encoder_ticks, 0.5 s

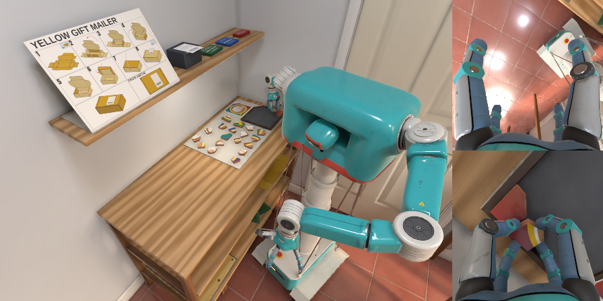R joints -52 14 79 75 51 -99 -26, -298 -588 859, 0 21 -98, 32 -93 -20, 34, tips 0 -23 123, 24 0 123, 0 24 123, -22 0 123. L joints 71 38 -78 92 -101 79 -23, 461 139 952, 0 0 -100, 0 -100 0, 126, tips 0 73 123, 73 0 123, 0 -73 123, -73 0 123. Torso joints 557. Base. Camera 851 364 1797, -45 -60 -66, -77 63 -5
1458,2210,2946,2901,2624,917,1749,34,0,-23,123,24,0,123,0,24,123,-22,0,123,2856,2485,1163,3090,897,2951,1790,126,0,73,123,73,0,123,0,-73,123,-73,0,123,557,0,0,2048

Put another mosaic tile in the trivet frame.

1458,2207,2944,2895,2622,924,1743,21,0,-24,123,25,0,123,0,25,123,-23,0,123,2856,2485,1163,3090,897,2951,1791,126,0,73,123,73,0,123,0,-73,123,-73,0,123,557,0,0,2048
